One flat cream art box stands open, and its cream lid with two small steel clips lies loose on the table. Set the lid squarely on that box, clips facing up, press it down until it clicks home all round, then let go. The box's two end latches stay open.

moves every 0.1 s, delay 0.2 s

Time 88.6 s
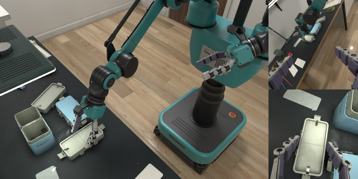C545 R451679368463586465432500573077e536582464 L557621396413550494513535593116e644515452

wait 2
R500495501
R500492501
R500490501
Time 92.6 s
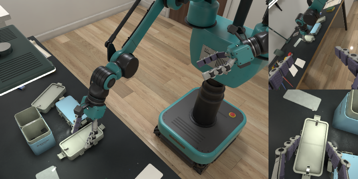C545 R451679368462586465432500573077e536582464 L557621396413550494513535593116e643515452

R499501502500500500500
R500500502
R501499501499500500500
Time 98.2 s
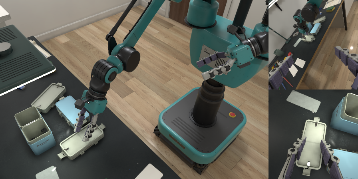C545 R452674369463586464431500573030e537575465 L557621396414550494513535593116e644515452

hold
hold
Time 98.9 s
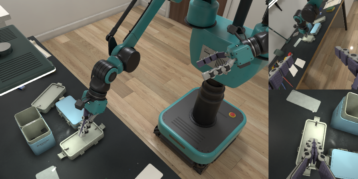C545 R452675369463586464431500573000e537576465 L557621396413550494513535593116e644515452

R501507501
R501505501
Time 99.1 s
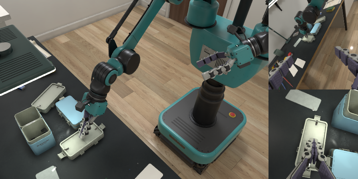C545 R452677369463586464431500573000e537578465 L557621396414550494513535593116e644515452

R501504501
R500506500
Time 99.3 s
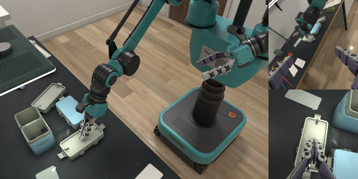C545 R452678369462586464431500573000e537578464 L557621396413550494513535593116e644515452

R500507500
R500508500
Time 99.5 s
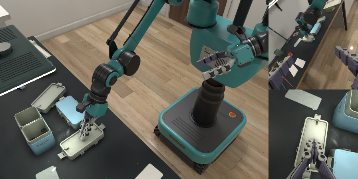C545 R452678370462585464431500573000e537579464 L557621396413550494513535593116e643515452

L499499500
hold
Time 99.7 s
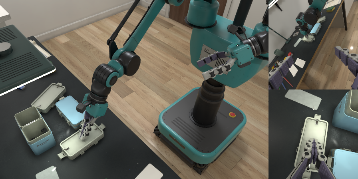C545 R452678370462585464431500573000e537579464 L557621397413550494513535593116e643515452

hold
R500506500
R500504500
R500502500
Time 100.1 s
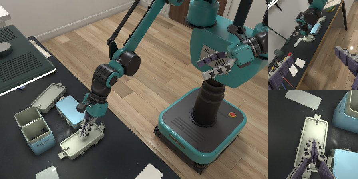C545 R452678370462585464431500573000e537579464 L557621396413550494513535593116e643515451

R500501500
R500500500
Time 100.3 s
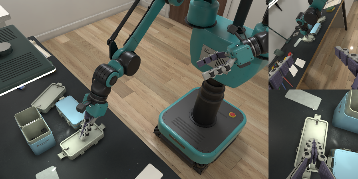C545 R452678370462585464431500573000e537579464 L557621396413550494513535593116e643515452

R500499500
R500498501
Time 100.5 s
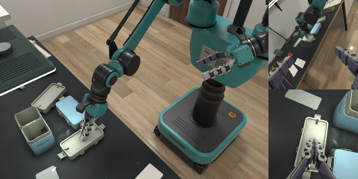C545 R452678369463586464431500573000e537579464 L557621396413550494513535593116e643515452

hold
R501497501
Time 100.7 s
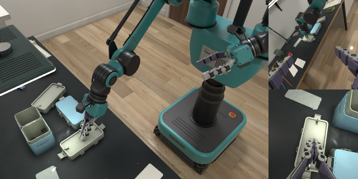C545 R452678369463586465431500573000e537579464 L557621396414550494513535593116e643515452

hold
R501495501
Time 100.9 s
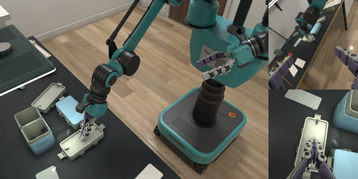C545 R452678369463586464431500573000e537579465 L557621396414550494513535593116e644515452

R501495501
hold
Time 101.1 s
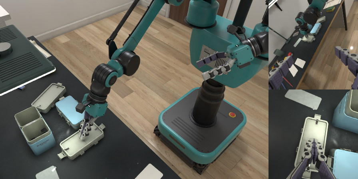C545 R452678369463586464431500573000e537578465 L557621396413550494513535593116e644515452

R500497501
hold
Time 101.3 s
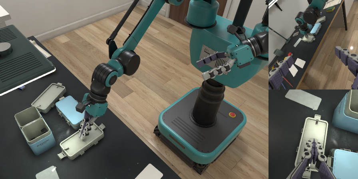C545 R453677369463586464431500573000e537578465 L557621396413550494513535593116e644515452

hold
hold
R501490501
